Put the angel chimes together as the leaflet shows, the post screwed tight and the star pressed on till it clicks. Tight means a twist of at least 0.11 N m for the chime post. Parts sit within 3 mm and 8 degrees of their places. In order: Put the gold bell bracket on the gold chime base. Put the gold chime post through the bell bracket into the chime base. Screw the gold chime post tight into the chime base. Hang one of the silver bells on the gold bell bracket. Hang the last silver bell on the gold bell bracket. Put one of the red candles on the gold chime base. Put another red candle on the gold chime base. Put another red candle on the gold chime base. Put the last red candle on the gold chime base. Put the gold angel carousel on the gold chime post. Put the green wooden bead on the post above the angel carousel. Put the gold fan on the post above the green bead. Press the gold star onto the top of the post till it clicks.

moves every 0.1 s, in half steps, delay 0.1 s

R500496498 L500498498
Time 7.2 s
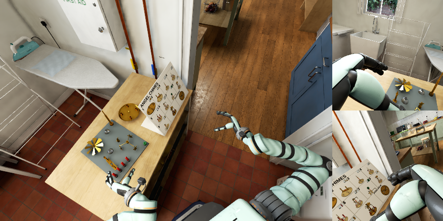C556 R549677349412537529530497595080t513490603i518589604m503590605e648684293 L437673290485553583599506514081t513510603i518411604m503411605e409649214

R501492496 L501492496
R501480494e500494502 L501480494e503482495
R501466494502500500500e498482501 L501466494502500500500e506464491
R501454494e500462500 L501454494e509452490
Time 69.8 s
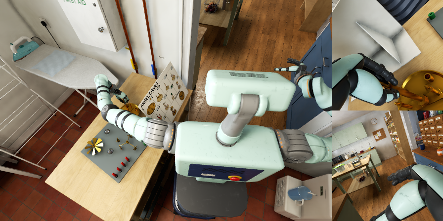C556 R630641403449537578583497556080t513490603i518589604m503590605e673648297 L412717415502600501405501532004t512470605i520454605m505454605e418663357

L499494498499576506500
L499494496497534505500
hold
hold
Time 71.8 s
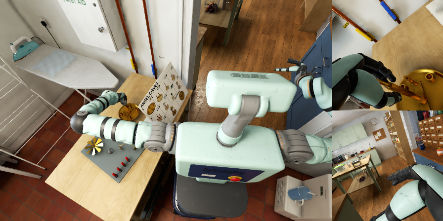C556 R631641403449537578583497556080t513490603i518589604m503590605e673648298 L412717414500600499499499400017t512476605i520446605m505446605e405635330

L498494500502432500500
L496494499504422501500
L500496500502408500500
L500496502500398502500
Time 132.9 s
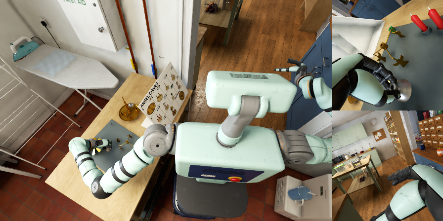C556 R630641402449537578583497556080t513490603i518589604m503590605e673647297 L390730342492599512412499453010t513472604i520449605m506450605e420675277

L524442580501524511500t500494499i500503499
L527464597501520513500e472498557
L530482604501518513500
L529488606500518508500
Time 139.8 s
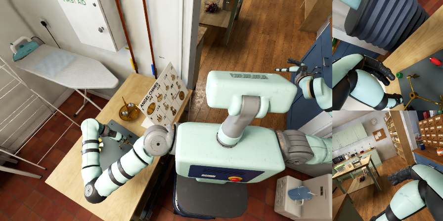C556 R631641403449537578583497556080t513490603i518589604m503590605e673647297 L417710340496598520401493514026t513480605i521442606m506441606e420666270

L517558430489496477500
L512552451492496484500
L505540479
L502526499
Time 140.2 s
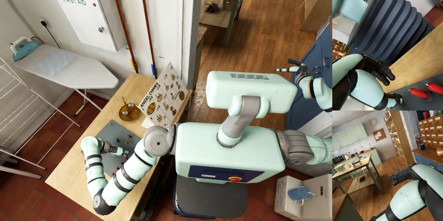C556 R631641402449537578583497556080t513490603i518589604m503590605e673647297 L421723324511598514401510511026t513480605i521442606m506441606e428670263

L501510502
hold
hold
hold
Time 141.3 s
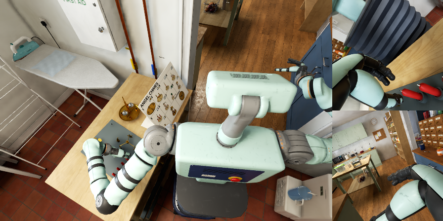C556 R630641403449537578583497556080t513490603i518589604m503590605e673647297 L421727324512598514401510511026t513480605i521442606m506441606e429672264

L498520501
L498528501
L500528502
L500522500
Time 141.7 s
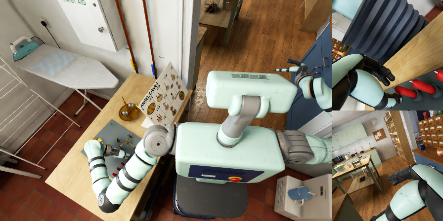C556 R631641402449537578583497556080t513490603i518589604m503590605e673647297 L421732324512598514401511511024t513479605i520443606m506442606e430675265

L500516500
hold
hold
hold
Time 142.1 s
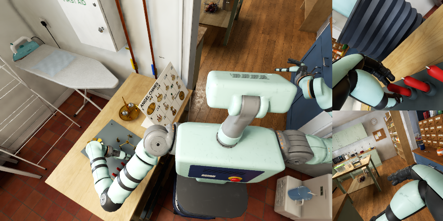C556 R631641402449537578583497556080t513490603i518589604m503590605e673647297 L420735324512598514401510511024t513479605i520443606m506442606e431678266

Lt500493500i500506500m500506500
hold
Li500506500m500506500
Lt500493499i500506499m500506499
Lt500494500i500506500m500506500
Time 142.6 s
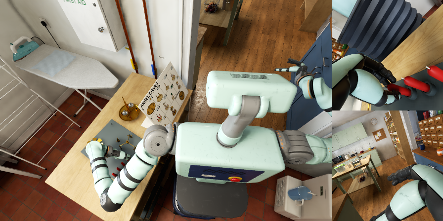C556 R631641402449537578583497556080t513490603i518589604m503590605e673647297 L420735324512598514401510511013t513473605i520448606m506447606e431678266

Lt500494500i500505500m500506500
Lt500497499i500501500m500501499
Lt500495498i500501499m499501498
L500500502
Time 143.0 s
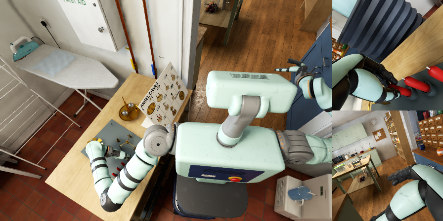C556 R631641402449537578583497556080t513490603i518589604m503590605e673647297 L421735324512598514401510511007t513471606i520452606m506451606e431678266

hold
L501486502m500502499
L502466500
L501442504500494500500e491468485
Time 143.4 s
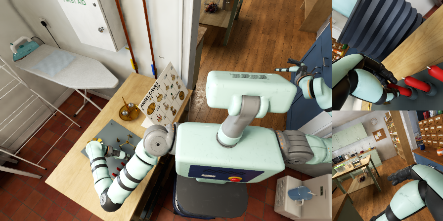C556 R630641403449537578583497556080t513490603i518589604m503590605e673647297 L421734324512598514401510511007t513470605i520451606m505450605e430677266

L501416511500484500500e490456481
L502418533500474502500
L505440565499468504500
L507464590501464506500
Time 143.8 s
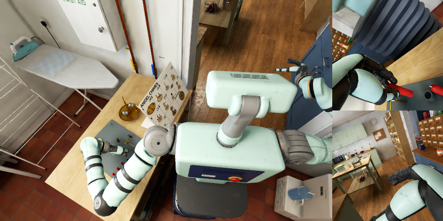C556 R631641402449537578583497556080t513490603i518589604m503590605e673647297 L421719327509599514400509500007t513470605i520451606m505450605e428669262

L507480605500464508500
L508486611500466508500e475536558
L508488611500466508500e476536564
L508488611502466509500e475530568
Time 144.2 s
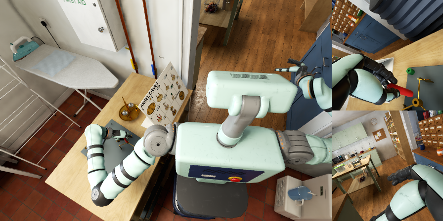C556 R631641402449537578583497556080t513490603i518589604m503590605e673647297 L422714349499599514403503474007t513470605i520451606m505450605e423673272

L508488611502466507500e474524572
L506486609503468503500e477520577
L506486609504468501500e480518580
L506488611505468497500e484516583
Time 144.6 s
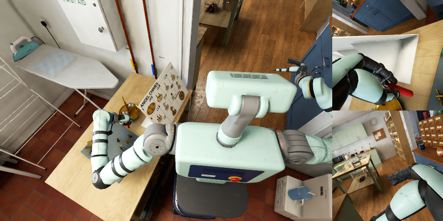C556 R631641403449537578583497556080t513490603i518589604m503590605e673647297 L423712372492599513413499451007t513470605i520451606m505450605e417678288

L506488611503468495500e488516583
L506486609506468493500e493514585
L506488609506468493500e500514584
L505494604506468493500e508518582
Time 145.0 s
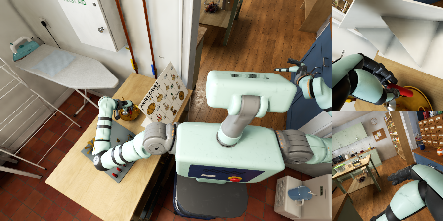C556 R630641403449537578583497556080t513490603i518589604m503590605e673647297 L425710396492599512427503432007t513470605i520451606m505450605e413681307

L505508598506466493500
L505532573505468495500
L503558540505474497500
L502562515502482499500
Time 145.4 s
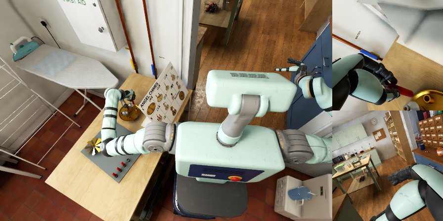C556 R630641403449537578583497556080t513490603i518589604m503590605e673647297 L426713417494599513445508417007t513470605i520451606m505450605e416685322

L501546502
L500526498501498502500
hold
L500500498
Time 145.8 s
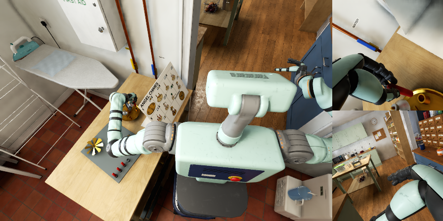C556 R631641403449537578583497556080t513490603i518589604m503590605e673647297 L426723419494599513452508413007t513470605i520451606m505450605e421691323

hold
hold
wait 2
L499498496
hold
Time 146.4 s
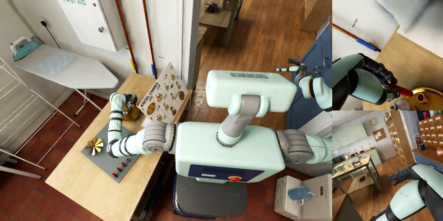C556 R631641403449537578583497556080t513490603i518589604m503590605e673647297 L426724419493599513452508413007t513470605i520451606m505450605e421691322

L500496498
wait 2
L500508498
L499520496
L499522494
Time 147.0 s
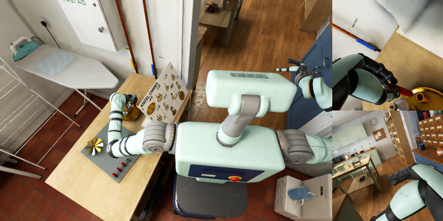C556 R631641403449537578583497556080t513490603i518589604m503590605e673647297 L426725418493599513452508413007t513470605i520451606m505450605e421691322

L501516496
L501508496
L500500498
hold
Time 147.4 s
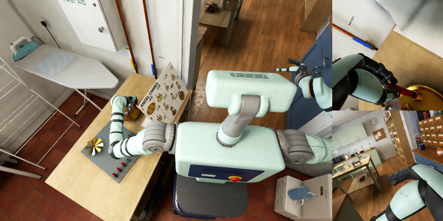C556 R631641403449537578583497556080t513490603i518589604m503590605e673647297 L426729418493599513452508413007t513470605i520451606m505450605e423693321

hold
L499502498
L499508498e508510502
L500514498499500498500
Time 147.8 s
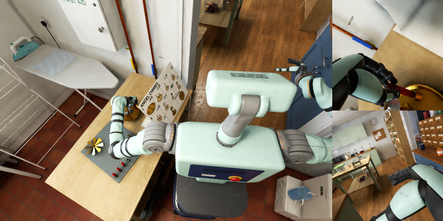C556 R631641403449537578583497556080t513490603i518589604m503590605e673647297 L426730418493599513452508413007t513470605i520451606m505450605e423693321

L500516500497500497500
L500518502496500499500
L500518502496500499500
L500508500
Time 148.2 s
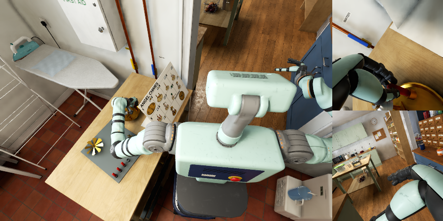C556 R631641403449537578583497556080t513490603i518589604m503590605e673647297 L426734418495599511452507413007t513470605i520451606m505450605e424695322

hold
hold
Lt501497499i499502499m500501500
Lt500499500i500501500
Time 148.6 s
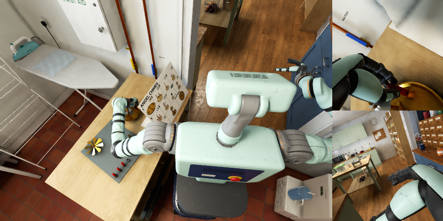C556 R631641403449537578583497556080t513490603i518589604m503590605e673647297 L426735418495599510452507412007t513470605i520451606m505450605e425695323

Lt500501500i500499500m500499500
Lt500501500i500498500m500499500
Lt500502500i500498500m500498500
Lt500503500i500497500m500497500
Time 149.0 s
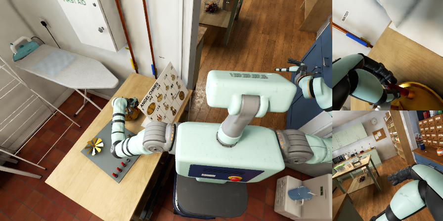C556 R631641403449537578583497556080t513490603i518589604m503590605e673647297 L426735418495599510452507412009t513471605i520450605m505449605e425695323

Lt500506500i500494500m500494500
Lt500507500i500493500m500494500
Li500495500m500496500
hold
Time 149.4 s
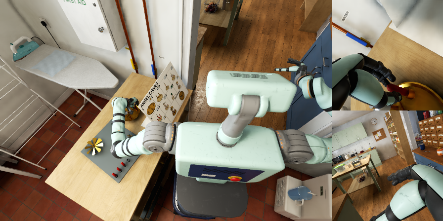C556 R631641403449537578583497556080t513490603i518589604m503590605e673647297 L426735418495599510452507412021t513477605i520443606m505443605e425695323

hold
hold
L500494498
L500478498
L499456498
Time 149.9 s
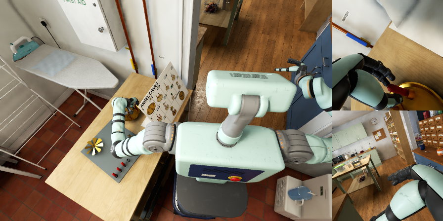C556 R631641403449537578583497556080t513490603i518589604m503590605e673647297 L426734418495599510452507412024t513479605i520442606m505442605e425695323

L497430489498508501500
L492412473493518502500
L486412455490524506500e454440485
L482418440490528508500e459440473
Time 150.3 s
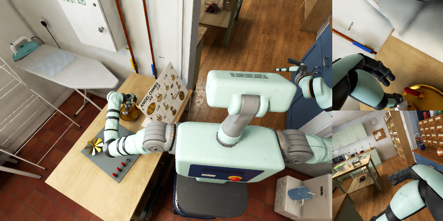C556 R631641403449537578583497556080t513490603i518589604m503590605e673647297 L424719414493599508445503417024t513479605i520442606m505442605e418687322

L479428425492530506500e465442458
L479438417494532507500e472448446
L479450410497532505500e482460438
L478462404500532502500e493472428
